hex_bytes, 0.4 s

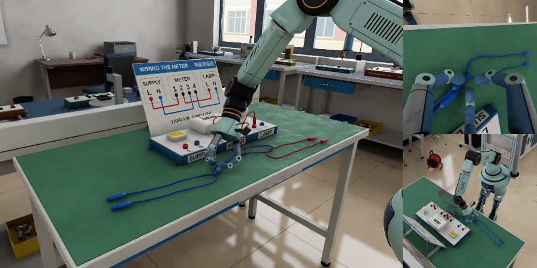R 51 396 785, -29 82 -50, -95 -29 8, 22, tips 0 -19 132, 16 10 133, -16 10 133. Base. Camera 423, 1 35 94, 100 -2 0

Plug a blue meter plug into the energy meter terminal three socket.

7AD7D18E98168097E4D8C800800800800800800800800800800800800
